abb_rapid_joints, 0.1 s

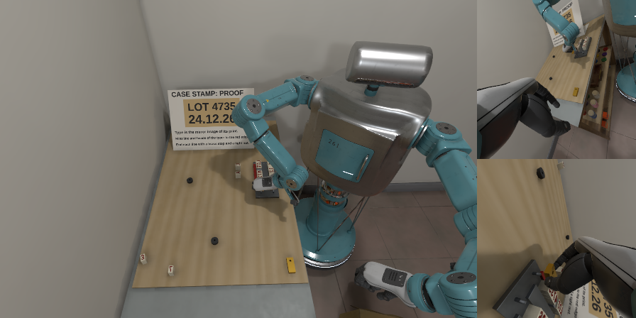R joints 108 14 -127 110 -94 103 -50, 384 -209 76, -42 -37 -83, 66 -75 0, 10, tips 15 29 124, 16 62 125, 6 45 63. L joints 97 36 -64 53 108 -96 -65, 586 258 261, -2 2 -100, -6 100 2, 21, tips 15 -22 125, 15 -72 126, 7 -43 74. Torso joints 277. Base. Camera 940 154 925, -53 -46 -72, -64 76 -1
T_ROB_R: MoveAbsJ [108.4,14.4,-126.9,109.8,-93.9,103.1,-49.6], vmax, fine, tool0;
T_ROB_R: g_MoveTo 9.7;
T_ROB_R: Set_thumb [15.3,28.9,124.1];
T_ROB_R: Set_index [15.7,62.4,125.0];
T_ROB_R: Set_middle [6.3,44.9,62.5];
T_ROB_L: MoveAbsJ [96.5,35.9,-64.2,52.8,107.8,-96.0,-65.0], vmax, fine, tool0;
T_ROB_L: g_MoveTo 20.8;
T_ROB_L: Set_thumb [15.4,-21.7,124.7];
T_ROB_L: Set_index [15.4,-72.0,125.6];
T_ROB_L: Set_middle [6.6,-43.1,73.6];
Set_torso [277.2];
Set_base [0.0,0.0,0.0];

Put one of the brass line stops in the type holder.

T_ROB_R: MoveAbsJ [108.0,14.2,-127.0,109.5,-94.0,103.0,-49.4], vmax, fine, tool0;
T_ROB_R: g_MoveTo 0.0;
T_ROB_R: Set_thumb [16.3,43.7,120.0];
T_ROB_R: Set_index [17.7,48.7,120.3];
T_ROB_R: Set_middle [6.2,44.7,63.2];
T_ROB_L: MoveAbsJ [96.6,36.0,-64.2,52.9,107.8,-96.0,-64.9], vmax, fine, tool0;
T_ROB_L: g_MoveTo 20.7;
T_ROB_L: Set_thumb [15.6,-21.7,124.7];
T_ROB_L: Set_index [15.3,-71.5,125.6];
T_ROB_L: Set_middle [6.6,-43.3,73.3];
Set_base [0.0,0.3,0.0];
